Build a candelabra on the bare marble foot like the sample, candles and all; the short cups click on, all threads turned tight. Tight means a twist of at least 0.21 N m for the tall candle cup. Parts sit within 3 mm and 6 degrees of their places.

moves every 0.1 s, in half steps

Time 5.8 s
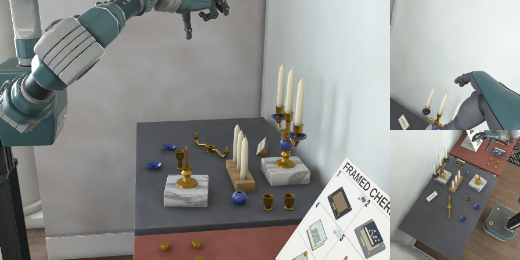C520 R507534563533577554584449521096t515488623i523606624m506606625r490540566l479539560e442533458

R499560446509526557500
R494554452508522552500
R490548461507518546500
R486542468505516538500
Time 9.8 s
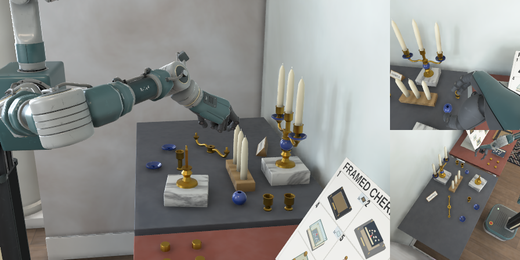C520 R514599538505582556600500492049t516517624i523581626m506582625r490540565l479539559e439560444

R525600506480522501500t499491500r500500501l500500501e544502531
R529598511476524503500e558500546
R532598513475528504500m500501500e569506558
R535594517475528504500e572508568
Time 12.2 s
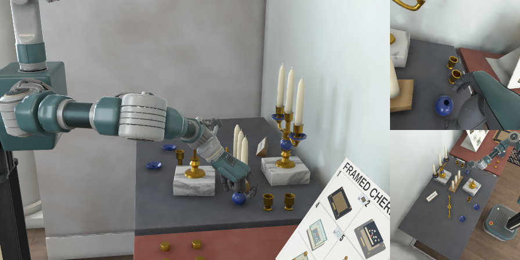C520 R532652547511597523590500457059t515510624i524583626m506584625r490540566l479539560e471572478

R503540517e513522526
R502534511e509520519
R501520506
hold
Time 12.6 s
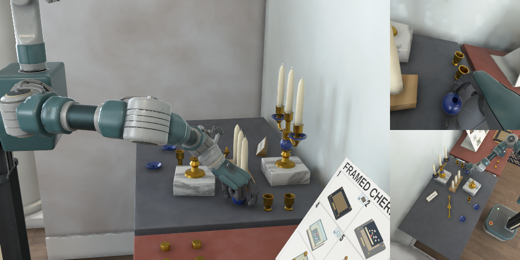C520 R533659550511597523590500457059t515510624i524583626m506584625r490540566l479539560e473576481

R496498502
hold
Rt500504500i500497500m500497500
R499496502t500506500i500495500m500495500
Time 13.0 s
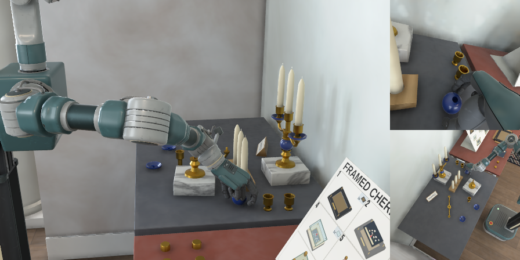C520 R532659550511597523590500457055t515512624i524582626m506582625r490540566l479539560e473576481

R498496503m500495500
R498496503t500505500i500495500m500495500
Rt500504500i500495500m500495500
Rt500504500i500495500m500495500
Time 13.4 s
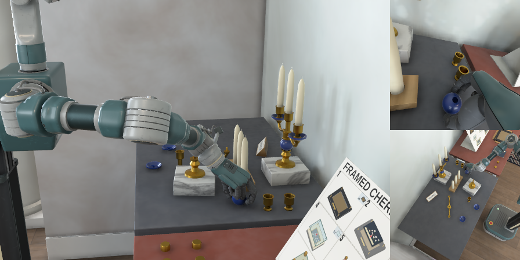C520 R532658550511597523590500457043t515518624i524576626m506576625r490540566l479539560e473576481

Rt500503500i500494500m500495500
Rt500504500i500494500m500495500
Ri500497500m500495500
Rt500499500i500500499m500495500
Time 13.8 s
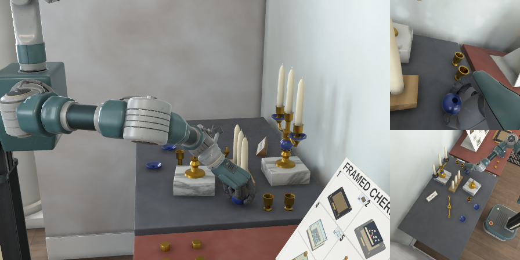C520 R532658550511597523590500457037t515519624i524572626m506571626r490540566l479539560e473576481

Rt500503499i500497499m500499499
Rt501509499i499494499m500497499r500500498l500500498
Rt501512498i499493499r500500497l501500497
Rm500496499
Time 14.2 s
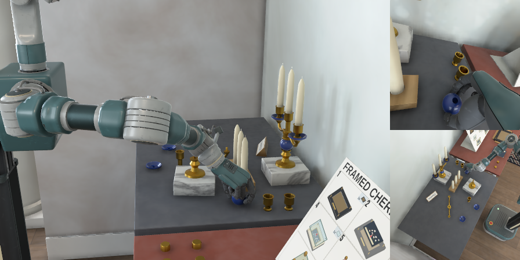C520 R532658550511597523590500457036t515519624i524571625m506570625r490540564l479539558e473576481

Rr500500497l501501497
R499496502t501511498m500495498r500500497
R499482502i499493499l500500498
R496462502r500500497l500500498
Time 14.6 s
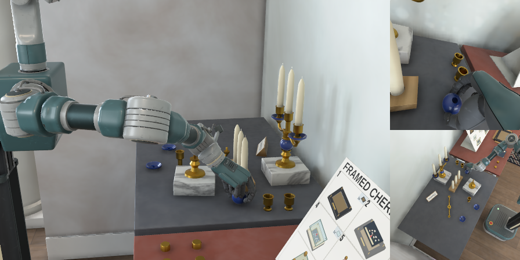C520 R533657550511597523590500457035t515520624i524571625m506570625r490540561l479540555e473575481

R489434505t501512498l500500498
R481414506r500501497l500501498e489450488
R467402509t501514497i499492498m500494498l500501498e486442488
R456402511t501515497r500501498e483442486
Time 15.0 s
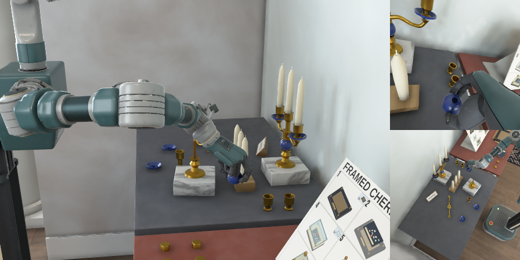C520 R528639551512597523590499457035t515520624i524570625m506570625r490541558l478541552e471566478

R446406514l500501499e482450487
R441408515r499501499l500501499e481450489
R431414518e480450491
R425420520
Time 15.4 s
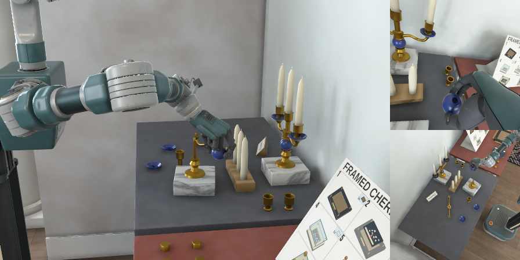C520 R515621554512597523590499457035t515520624i524570625m506570625r490542557l478542551e467555476

R419426521498500499500r500501499
R419428521
R419432521e483454507
R423440522e483456510
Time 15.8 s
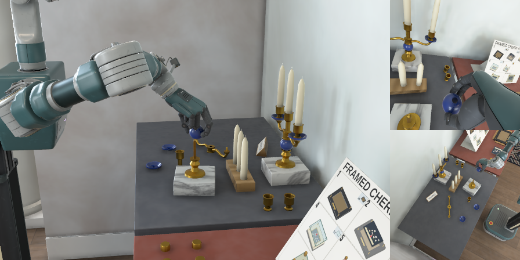C520 R498606558512597522590498457035t515520624i524570625m506570625r490542556l478542551e463546477

R445466520500500500500e492472511
R468494514e500492510
R487516508e507504507
R494524505e508510506
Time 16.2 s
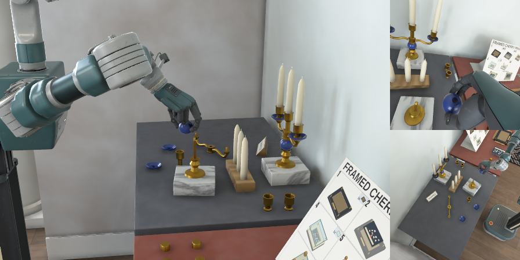C520 R493605560512597522590498457035t515520624i524570625m506570625r490542556l478542551e462542479

R497516505
R497506505
hold
hold
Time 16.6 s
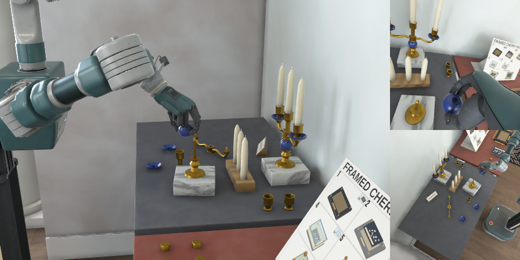C520 R492608560512597522590498457035t515520624i524570625m506570625r490542556l478542551e463543480

R499488504
R502476511503498500500
R507466532504494498500
R515466552504490498500
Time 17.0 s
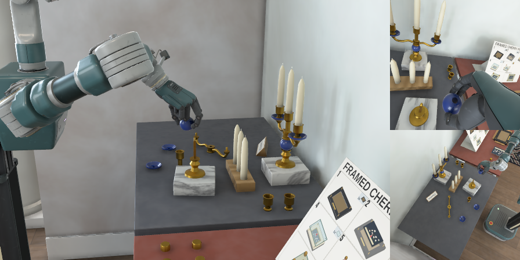C520 R494603564512596524591499459035t515520624i524570625m506570625r490542556l478542551e463542481

R519480567504488498500
R519500564504488498500e517504539
R511514544504490498500e513508526
R504518522e509510511
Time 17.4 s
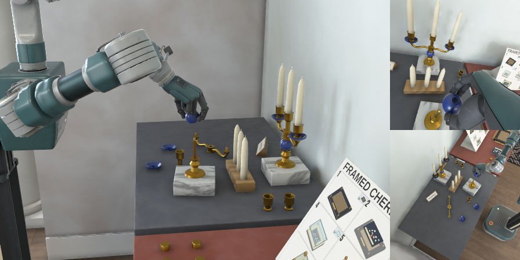C520 R497603575511596527594499466035t515520624i524570625m506570625r490542556l478542551e466542488

R498512506e506508502
R498506503e503504500
hold
hold
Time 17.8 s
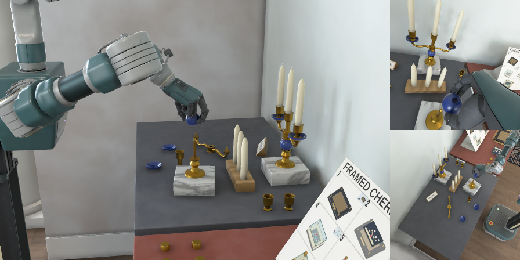C520 R497604575511595528594499466035t515520624i524570625m506570625r490542556l478542551e467543489

R501514508500500500500
R504532515500500503500
R505544518
R504542512499500502500
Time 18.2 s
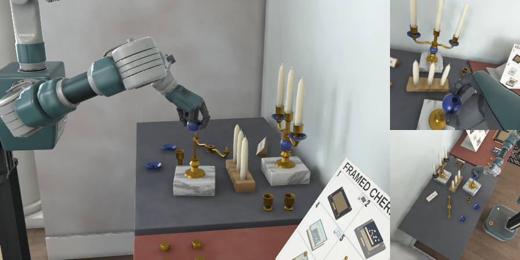C520 R498611578510596528594500466035t515520624i524570625m506570625r490542556l478542551e469546492

R500532507499500502500
R498522503
R497516500
R497520500e503506502
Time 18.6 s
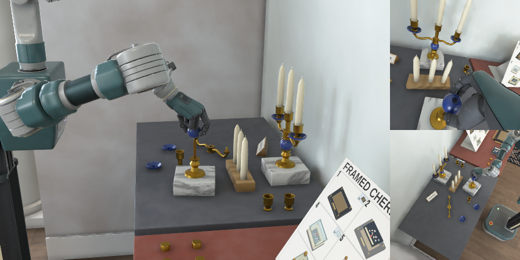C520 R499616578509596527594501466035t515520624i524570625m506570625r490542556l478542551e471549493

R496530502e505510506
R498538503
R497546500
R497548500
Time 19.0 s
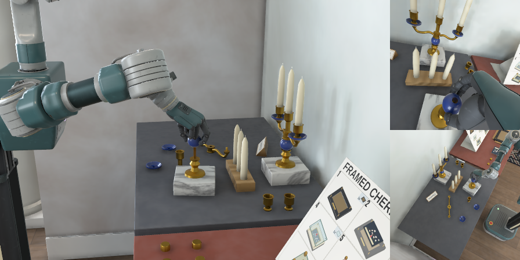C520 R499624578509596527594501466035t515520624i524570625m506570625r490542556l478542551e472553494

R496544502
R496538502
R497530500e505514506
R497522500
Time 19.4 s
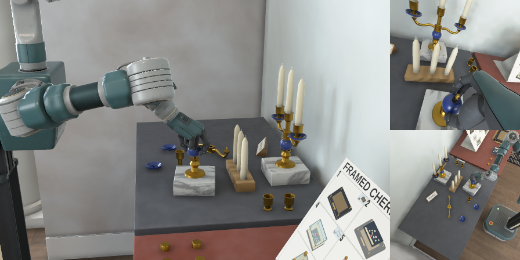C520 R499632578509596527594501466035t515520624i524570625m506570625r490542556l478542551e474558496

R497514500
R497510500
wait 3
Rt501507499i499495499m500497499
Rt499500500i500499500m500499500
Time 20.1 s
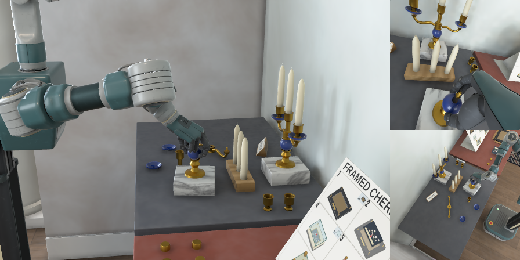C520 R499634578509596527594501466036t515520624i524571625m506570625r490542556l478542551e475559496

Rt500499500i500501500m500501500
R497498500t500499500i500502500m500502500
R497484498t500498500i500502500m500502500
R494466491501500498500t500497500i500503500m500503500
R484450477508502496500t500492500i500509500m500509500r500500503l500499503
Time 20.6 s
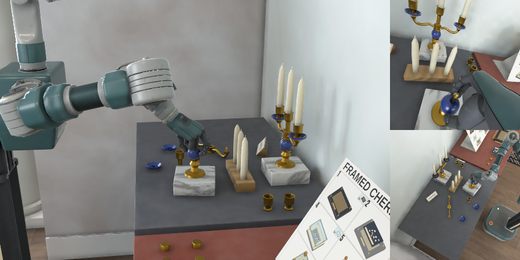C520 R498632577509596527594501466040t515518624i524573625m506573625r490542556l478542551e474557494

R475446463513504495500t500494500m500509500r500499504e475476438
R467452450513504495500i499506500r500497504l501498506e469478429
R461466448510502497500r500499505l500499503e468484434
R454486468499500502500l500500503
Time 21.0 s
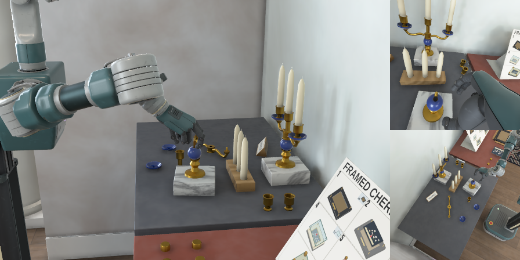C520 R492621568513593535593500464055t515511624i524582626m506582625r490540561l478540556e468553481

R450504494489498505500r500500504l500500502
R452514513487496505500r500500502
R457516516488496504500r500500502
R471510509r500500502l501500501
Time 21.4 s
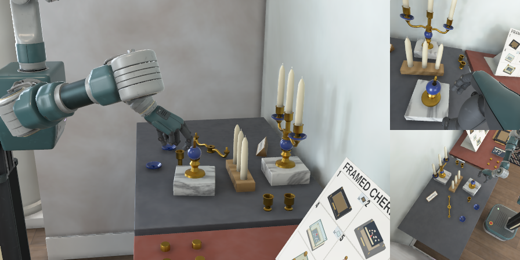C520 R483623567510595529594501466056t515511624i523582626m506582625r490540565l478540558e469551485

R488504504
R497500500499500502500
Rl500499501
hold
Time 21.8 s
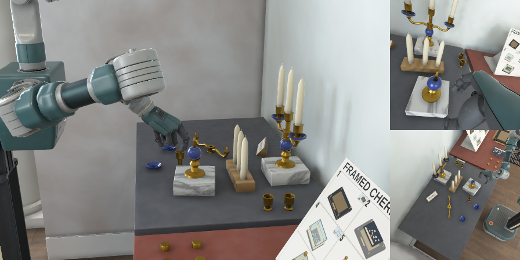C520 R482624567509596527594501466056t515511624i523582626m506582625r490540566l479540559e470551487

hold
hold
R498496503
R499490502e498486499
R499478502e498474499
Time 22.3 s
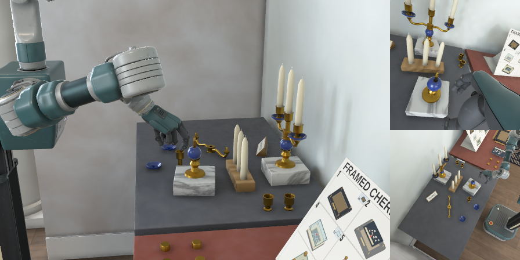C520 R482623568509596527594501466056t515511624i523582626m506582625r490540566l478539560e469550487

R496466502e498464499
R496456502e498460496
R498450503e498458496
R499454502e501460496
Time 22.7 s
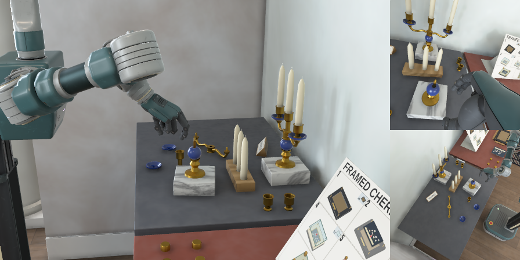C520 R482613568509596527594501466056t515511624i523582626m506582625r490540566l478539560e469542487

R499456502e500458497
R497456500e500458497
R496456502e500458497
R496460502e501460498
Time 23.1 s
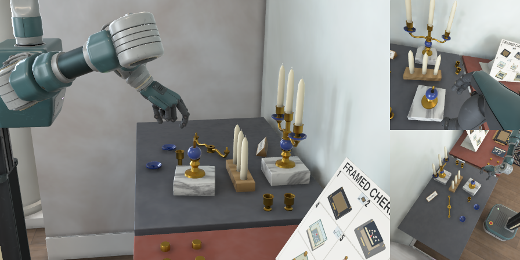C520 R481604567509596527594501466056t515511624i523582626m506582625r490540566l478539560e469533486

R499458502e501458498
R499452502e500454497
R499452502e500454497
R496454502e501456498
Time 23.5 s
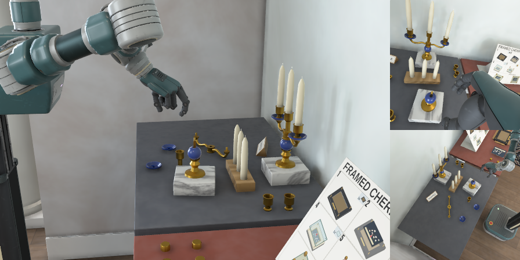C520 R482594567509596527594501466056t515511624i523582626m506582625r490540566l478539560e469523486

R496454502e501456498
R498450503e500452497
R498454503e498454499
R498458503e500460497
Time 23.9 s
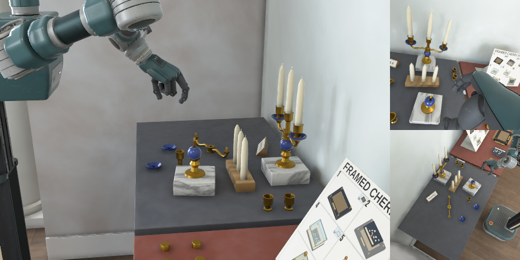C520 R482585568509596527594501466056t515511624i523582626m506582625r490540566l478539560e469514487

R497462500e500462497
R497462500e501462498
R497468500e504464501
R498478503e503474502
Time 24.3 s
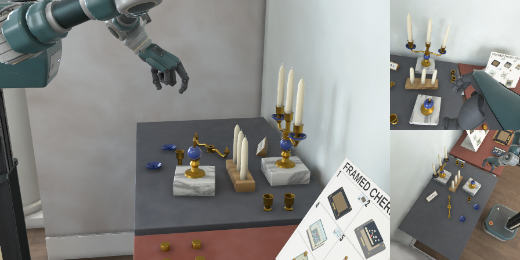C520 R482578567509596527594501466056t515511624i523582626m506582625r490540566l478539560e469506487

hold
hold
hold
hold
hold
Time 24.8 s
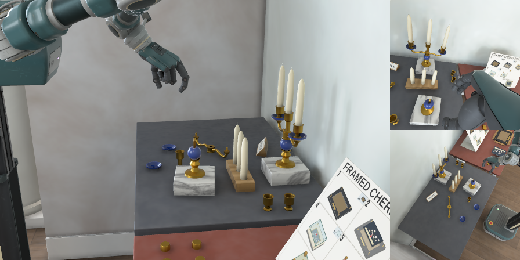C520 R482577567509596527594501466056t515511624i523582626m506582625r490540566l478539560e470504487

B500501500
B503509502
B508524504
B514539507
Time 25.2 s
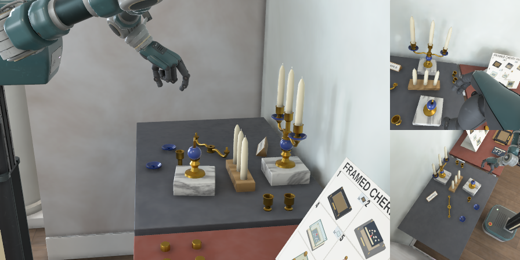C520 R483577572509596528594501467056t515511624i523582626m506582625r490540566l478539560e471504492

B516546508
B515544509
B511532506
B505514502
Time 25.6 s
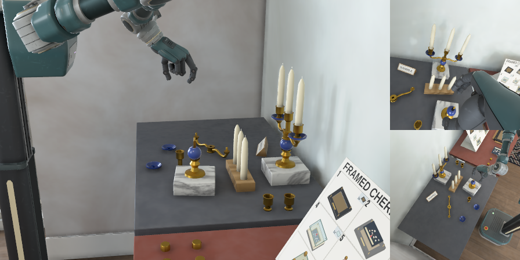C520 R487578595508596527595501469056t515511624i523582626m506582625r490540566l479539560e477504512

hold
hold
hold
R500500510
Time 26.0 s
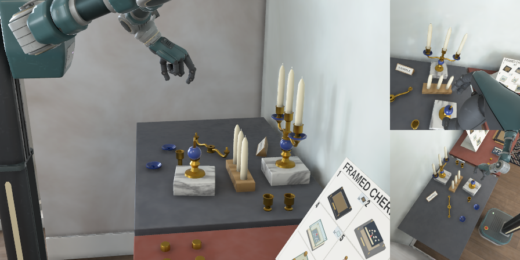C520 R486577590508596528595501468056t515511624i523582626m506582625r490540566l479539560e477504511

hold
hold
hold
hold
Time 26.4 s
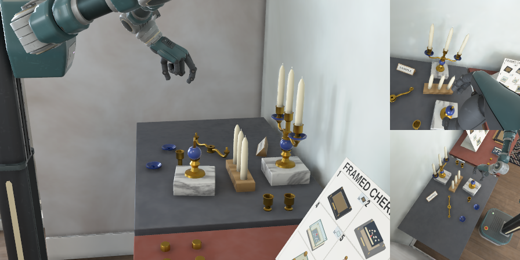C520 R487577592508596528595501469056t515511624i523582626m506582625r490540566l479539560e477504511

hold
hold
R504512515
R511526530500496500500
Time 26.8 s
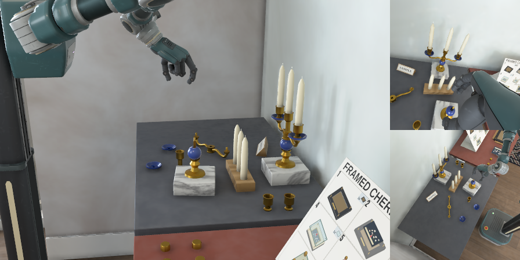C520 R487578593508596528595501469056t515511624i523582626m506582625r490540566l479539560e477505512

R521544547497490500500
R531554561497482500500
R538562571497474500500e520536548
R540564575496470499500
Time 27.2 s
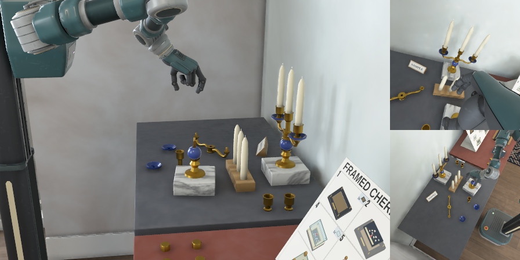C520 R495590606503596526598501483056t515511624i523582626m506582625r490540566l479539560e482512521

R539564576496466499500
R538562578496464499500
R539560576496462499500
R539560574494462498500e511562537
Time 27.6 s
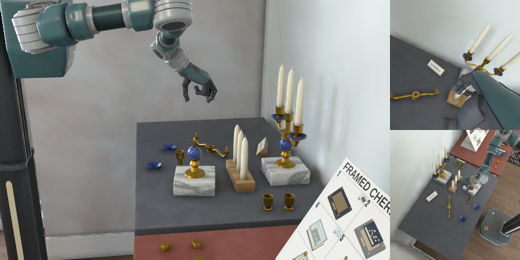C520 R502601620498597523600501505056t515511624i523582626m506582625r490540566l479539560e485520532

R536562571494462498500
R533564567497462498500
R533568567497462498500
R532574566495462497500e496572551
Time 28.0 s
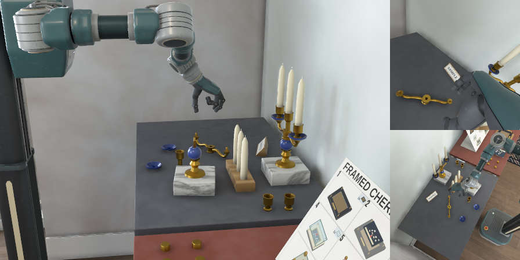C520 R510617635493598518594501535056t515511624i523582626m506582625r490540566l479539560e486532541

R530582562495464497500e491576555
R528586558497466498500e485586553
R522586552498470496500e478598546
R512586542500476497500e472606537
